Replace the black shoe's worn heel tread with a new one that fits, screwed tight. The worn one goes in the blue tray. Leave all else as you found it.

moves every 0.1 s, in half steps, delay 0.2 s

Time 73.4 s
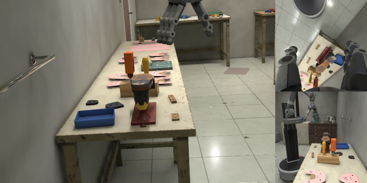C516 R541540550500600500411500454152t500408676i530590678m500590678r470590678e610432491

hold
Ri500503499r500503499
Ri500513494r500513494
Ri500520490r500520490
Ri500528482r500528482
Ri500522485r500522485
Ri500515489r500515489
Ri500507494r500507494
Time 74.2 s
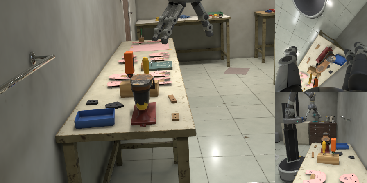C516 R541540550500600500411500454152t500407676i530618663m500590678r470618663e610432491

hold
Ri500502498r500502498
Ri500504496r500504496 B503500496
B509500485
B518500471
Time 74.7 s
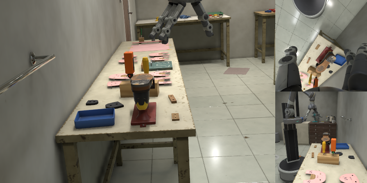C516 R541540550500600500411500455152t500407676i530622659m500590678r470622659e610432492

R501502506 B527499458
R501502506 B534498446
R501500506 B539498437
R502500504 B542497433
B544497430
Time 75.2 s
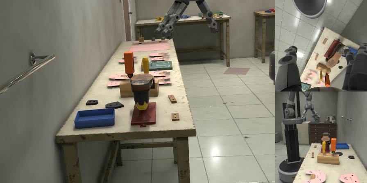C516 R551540582500600500404500471152t500407676i530622659m500590678r470622659e609432512

B545497430
B543497434
B539498439
B533498449
B526499458
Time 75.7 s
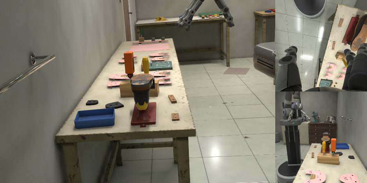C516 R577540626500600499400500496152t500407676i530622659m500590678r470622659e615432543

R499498497 B518499472
R498498496 B509499486
R496498495 B506499501
B514500516
B528500533
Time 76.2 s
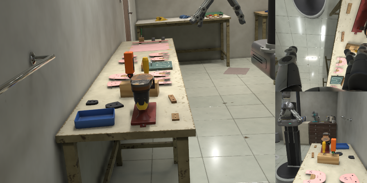C516 R587540639499600500400499505152t500407676i530622659m500590678r470622659e618432554

R498504506 B541501548
B550502560
B556503567
B559504570
R499500502 B558504569
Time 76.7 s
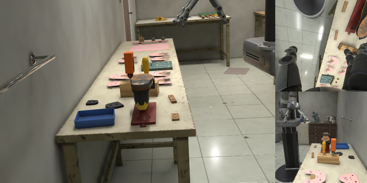C516 R561540652500600500401499484152t500407676i530622659m500590678r470622659e610432573

B554503562
B545502552
B535502541
B522501526
R503498499 B508501509
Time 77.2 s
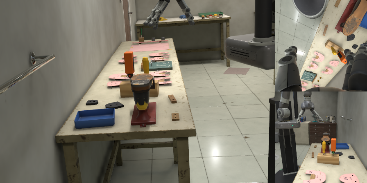C516 R535540659500600499406500466152t500407676i530622659m500590678r470622659e596432592

hold
hold
hold
hold
hold
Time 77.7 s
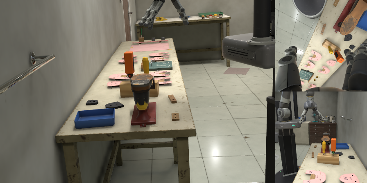C516 R533540659500600500407500464152t500407676i530622659m500590678r470622659e595432594

hold
hold
R497502501500502500500t500501500i500503498m500499500r500503498 B500500500
R487504506500512500500t500509500m500491500
R471508512500526500500t500512500m500488500
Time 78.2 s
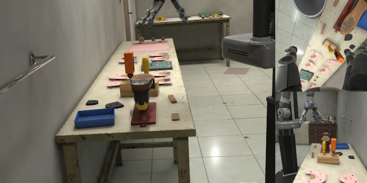C516 R533540660500600500406500465152t500408676i530623659m500590678r470623659e595432594

R459516517500540500500t500511499m500489499
R452518520500550500500t500509499m500490499
R452516520502556501500t500507500m500489500
R454516521502558501500t500507500m500488500
R455516519502558501500t500507500m500488500
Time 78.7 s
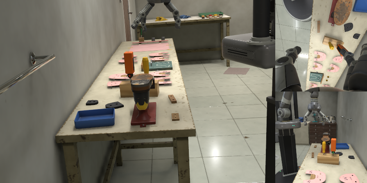C516 R522544664500600500400500504126t500423676i530624657m500572678r470624657e584437597

R458514518502558501500t500507500m500488500
R459512517501558503500t500507500m500488500e452528501
R460512515501560503500t500508499m500488500
R460514515500560500500t500509499m500488500
R461514518500558500500t500509500m500488500
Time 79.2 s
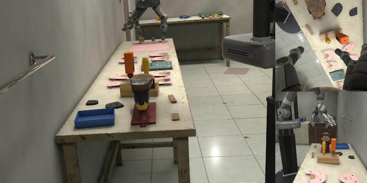C516 R509548670500600500423500563095t500434676i530625657m500552678r470625657e570445599

R459514517502558501500t500509500m500495500
R459514517502558501500t500510500m500495500
R456516517502558501500t500510500m500498500
R455516519502560501500t500510500
R454516521501560503500t500501500m500498500
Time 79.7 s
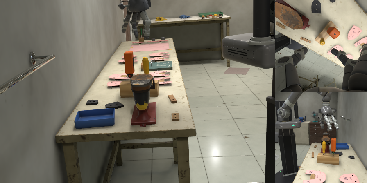C516 R498552674501600500464500593075t500445676i530625657m500543678r470625657e558456601

R452516520501556503500t500506499i500497503m500488498r500497503
R454518521502548501500t500503500i500501500m500499500r500501500
R459518517500538500500t500505500m500502500
R476524511499522502500t500504500i500501499m500506501r500501499
R491526504501508503500
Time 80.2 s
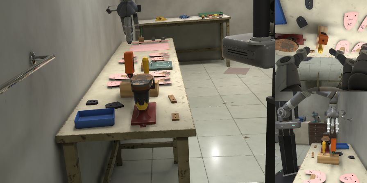C516 R485557680501600500515500599065t500453676i530625657m500541678r470625657e548470605

R498516499t500502500
Ri500502498r500502498
R500500500
hold
R502504501e495506497
R501516503
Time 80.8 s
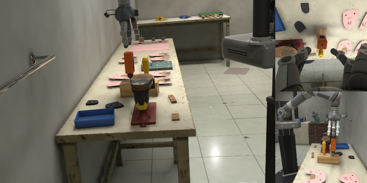C516 R484561680500600500517500599064t500455676i530623659m500542678r470623659e547472606

R498534506497500501500
R499552509
R500568507
R499578502
R500584500
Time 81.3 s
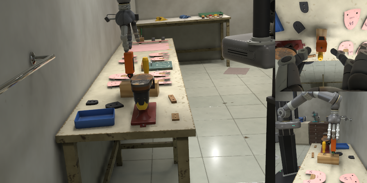C516 R484570681500600499517502599064t500455676i530623659m500542678r470623659e544477608

R502576501
R501562498
R499546497
R500532500
R500518500
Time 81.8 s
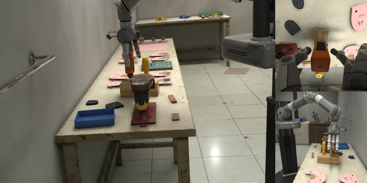C516 R484590681500600498517502599064t500455676i530623659m500542678r470623659e541485610

hold
hold
hold
Rt500504500i500502498m500496500r500502498
Rt500512500m500488500
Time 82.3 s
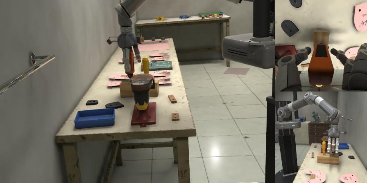C516 R484593681500600499517501599064t500455676i530623659m500542678r470623659e540486610

Rm500488500
Rt500512500m500488500
Rt500512500m500489500
Rt500503500i500502498m500495499r500502498
Rt500511497i500499500m500482494r500499500
Rt500519492i500496503m500468486r500496503
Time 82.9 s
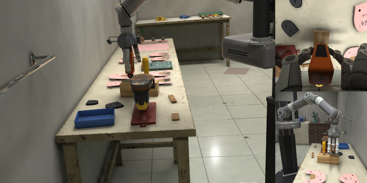C516 R484593681499600499517501599038t500468676i530622660m500529679r470622660e540486610

R500496500t500524490i500493505m500463483r500494505
R500476500t500525490i500494504m500462483r500494504
R502454501t500525491i500496503r500495503e505480492
R502432501i500499500r500496503e509472489
R501420498i500501499r500492505e511468493
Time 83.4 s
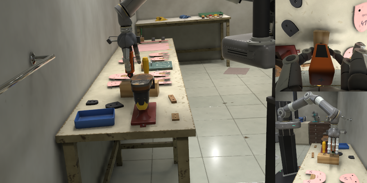C516 R484590681500600499517501599035t500469675i530608670m500528678r470612667e541484609

R502422494e514466490
R505434484i500503498r500497502
R507438462r500497501
R507436440
R510438424
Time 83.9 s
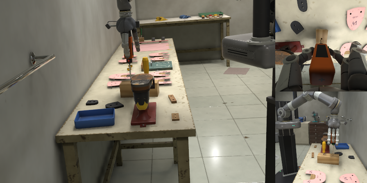C516 R484571679499600499517501599035t500470675i530604673m500528678r470605672e545473604

R514442414r500495502
R514448410r500494503
R513454404
R514460403r500496502e535456433
R515466401
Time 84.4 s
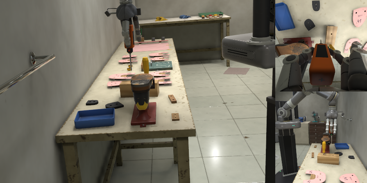C516 R487555653499600499517501599035t500469675i530605672m500528678r470597675e554457586

R514470400501502498500
R515474398
R516478396
R513482397
R515486398
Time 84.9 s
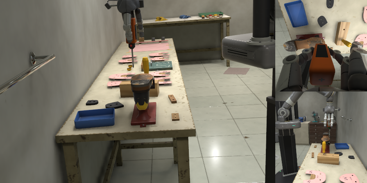C516 R491548628499600500518500598035t500469675i530605672m500528678r470595676e567446569

R515488398e541480457
R516490396e543478470
R515492398e547474497
R513494411e542476512
R512498425e531482515
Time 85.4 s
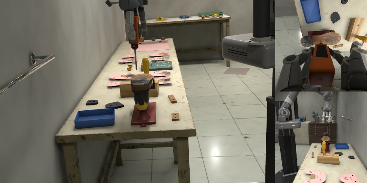C516 R495545597500600500517500598035t500469675i530605672m500528678r470595676e580438561

R507504448e515490510
R505510470e504498505
R502508489e500500504
hold
hold
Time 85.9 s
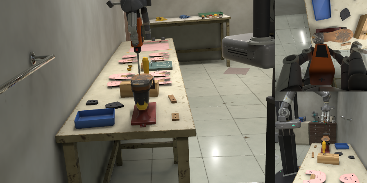C516 R497546584500600500517500598035t500469675i530605672m500528678r470595676e584436563

hold
R500510496503500499500e495502504
R502524494e491502506
R502528497503500499500e491504504
R503522499
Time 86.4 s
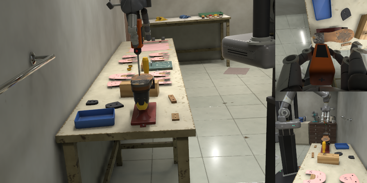C516 R497549584500600501517499598035t500469675i530605672m500528678r470595676e583436564

R503518499
R500516500
R500512500
hold
hold
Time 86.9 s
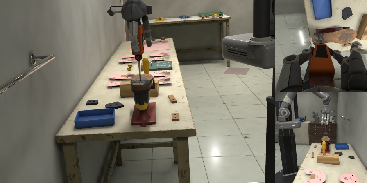C516 R497553583500600502517498598035t500470675i530605672m500528677r470595676e582437564

R502510501
hold
R502510501
hold
R502510501
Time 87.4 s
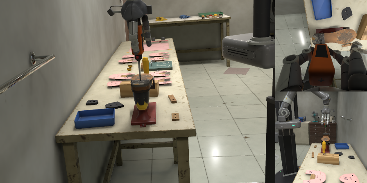C516 R497553584500600502517498598035t500470675i530605672m500528677r470595676e582437564

hold
R500510500
hold
R503510499
hold
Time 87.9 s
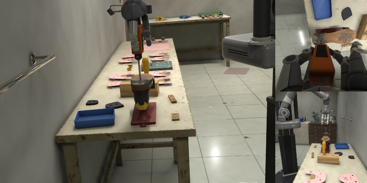C516 R497552584500600502517498598035t500470675i530605672m500528677r470595676e582437564

hold
R502510501
hold
hold
R503512499
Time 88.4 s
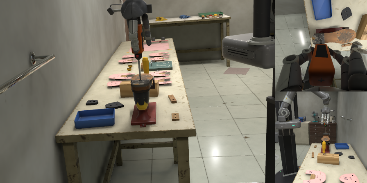C516 R497552584500600502517498598035t500470675i530605672m500528677r470595676e582437564

R502512501
R502512501
hold
hold
hold
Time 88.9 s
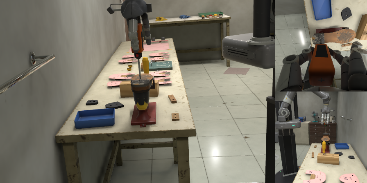C516 R497551584500600502517498598035t500470675i530605672m500528677r470595676e583437564

hold
hold
hold
hold
hold
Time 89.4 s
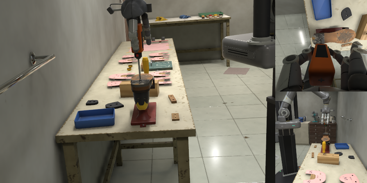C516 R497551584500600502517498598035t500470675i530605672m500528677r470595676e583437564

hold
hold
hold
hold
hold
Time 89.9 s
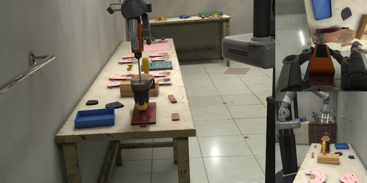C516 R497551584500600502517498598035t500470675i530605672m500528677r470595676e583437564

hold
hold
hold
hold
hold
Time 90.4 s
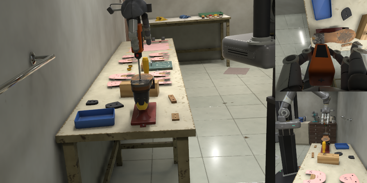C516 R497551584500600502517498598035t500470675i530605672m500528677r470595676e583437564

hold
R502504501
R502494501
R500484500
R501474498
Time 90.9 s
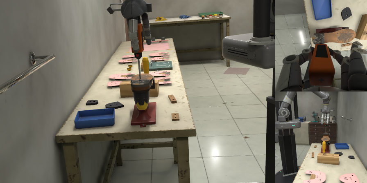C516 R497551584501600502517498598035t500470675i530605672m500528678r470595676e583437564

R502472497
R501478491
R499484476
R499490464
R500502469e502498501
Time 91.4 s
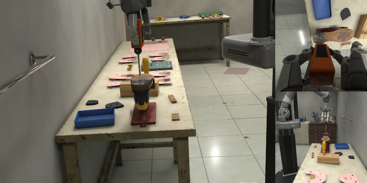C516 R497546582500600502517498598035t500470675i530605672m500528678r470595676e585435564

R501510484e497500505
R500508496e498500503
hold
hold
hold
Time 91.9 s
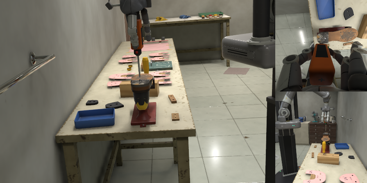C516 R497547576501600502517498598035t500470675i530605672m500528678r470595676e585435565

R499512502
R500524500499500502500
R501528498
R503524499
R500520500
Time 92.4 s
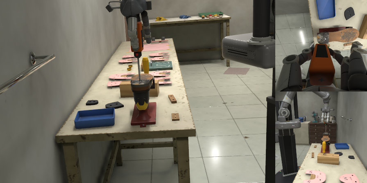C516 R497551576500600501517499598035t500470675i530605672m500528678r470595676e584436564

R500516500
hold
R503514499
R501514498
hold
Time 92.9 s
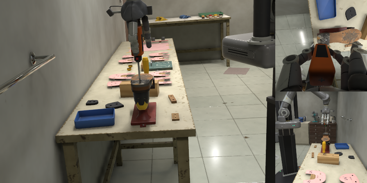C516 R497553576499600501518499598035t500470675i530605672m500528677r470595676e583436564

hold
R502514501
R502514501
hold
R503514499
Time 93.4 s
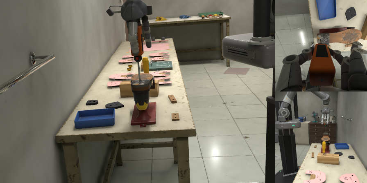C516 R497552576499600501518499598035t500470675i530605672m500528677r470595676e583436564

R503514499
R502514501
R502514501
R502514501
hold
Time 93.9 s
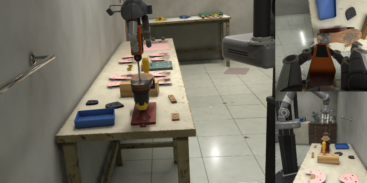C516 R497552576499600501518499598035t500470675i530605672m500528677r470595676e583436564

R502514501
hold
R503514499
hold
hold
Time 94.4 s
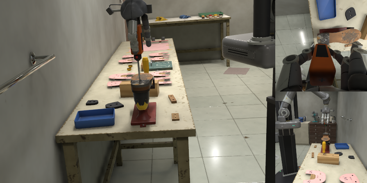C516 R497551576499600501518499598035t500470675i530605672m500528677r470595676e583436564

R502514501
hold
hold
hold
hold
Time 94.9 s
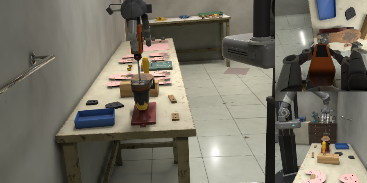C516 R497551576499600501518499598035t500470675i530605672m500528677r470595676e583436564

hold
hold
hold
hold
hold
